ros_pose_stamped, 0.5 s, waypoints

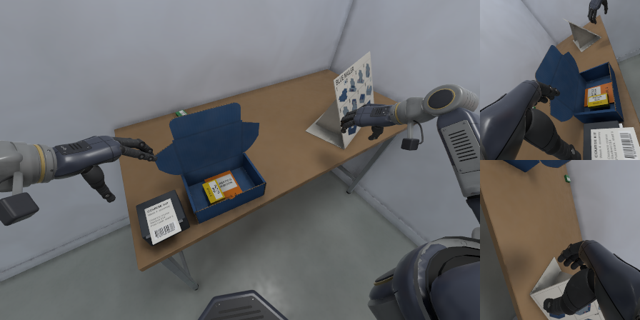R 542 -480 971, 35 -28 -89, 63 77 0, 69, tips 15 5 125, 21 89 125, 4 89 125, -13 90 121, -28 91 108. L 393 189 1051, 19 -18 -97, -68 69 -26, 96, tips 15 12 123, 21 -105 124, 4 -107 126, -13 -107 122, -28 -103 103. Base. Head -8 48. Camera 111 -12 1379, 66 -10 -74, -14 -99 0
right_pose: {position: {x: 0.5418, y: -0.4803, z: 0.9708}, orientation: {x: 0.327, y: 0.916, z: -0.077, w: 0.220}}
right_gripper: {position: 0.0689}
right_thumb: {thumb_x: 0.0147, thumb_y: 0.0048, thumb_z: 0.1246}
right_index: {index_x: 0.0212, index_y: 0.0886, index_z: 0.1251}
right_middle: {middle_x: 0.0040, middle_y: 0.0889, middle_z: 0.1253}
right_ring: {ring_x: -0.0126, ring_y: 0.0896, ring_z: 0.1214}
right_little: {little_x: -0.0278, little_y: 0.0913, little_z: 0.1085}
left_pose: {position: {x: 0.3933, y: 0.1890, z: 1.0513}, orientation: {x: -0.378, y: 0.917, z: -0.119, w: 0.053}}
left_gripper: {position: 0.0960}
left_thumb: {thumb_x: 0.0149, thumb_y: 0.0124, thumb_z: 0.1228}
left_index: {index_x: 0.0213, index_y: -0.1054, index_z: 0.1244}
left_middle: {middle_x: 0.0043, middle_y: -0.1066, middle_z: 0.1255}
left_ring: {ring_x: -0.0127, ring_y: -0.1069, ring_z: 0.1220}
left_little: {little_x: -0.0277, little_y: -0.1029, little_z: 0.1030}
base: {forward: 0.0000, left: 0.0000, turn_left: 0.000}
head: {pan: -0.144, tilt: 0.832}

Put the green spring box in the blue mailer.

right_pose: {position: {x: 0.5420, y: -0.4797, z: 0.9710}, orientation: {x: 0.327, y: 0.916, z: -0.077, w: 0.220}}
right_gripper: {position: 0.0690}
right_thumb: {thumb_x: 0.0149, thumb_y: 0.0048, thumb_z: 0.1249}
right_index: {index_x: 0.0211, index_y: 0.0888, index_z: 0.1251}
right_middle: {middle_x: 0.0040, middle_y: 0.0884, middle_z: 0.1253}
right_little: {little_x: -0.0278, little_y: 0.0915, little_z: 0.1088}
left_pose: {position: {x: 0.3934, y: 0.1896, z: 1.0511}, orientation: {x: -0.378, y: 0.917, z: -0.120, w: 0.053}}
left_thumb: {thumb_x: 0.0151, thumb_y: 0.0116, thumb_z: 0.1234}
left_index: {index_x: 0.0213, index_y: -0.1056, index_z: 0.1244}
left_middle: {middle_x: 0.0044, middle_y: -0.1059, middle_z: 0.1254}
left_ring: {ring_x: -0.0126, ring_y: -0.1061, ring_z: 0.1221}
left_little: {little_x: -0.0282, little_y: -0.1048, little_z: 0.1017}
base: {forward: -0.0028, left: -0.0207, turn_left: 0.074}
head: {pan: -0.142, tilt: 0.832}
